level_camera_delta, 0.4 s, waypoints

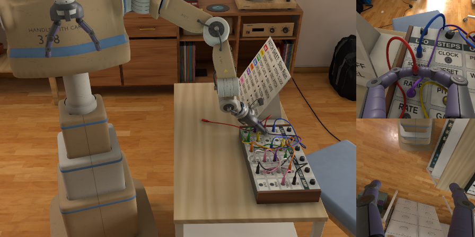R -321 493 1091, 0 100 0, 96 0 28, 126, tips 0 -74 146, 0 74 147. L 331 933 1275, 69 70 19, 26 0 -97, 5, tips 0 11 130, 0 -11 131. Base. Camera 1732, -1 57 82, 100 2 0

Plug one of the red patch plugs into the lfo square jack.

R502500500500500500500 L501501500501501500513t500507500i500493499 B500500500
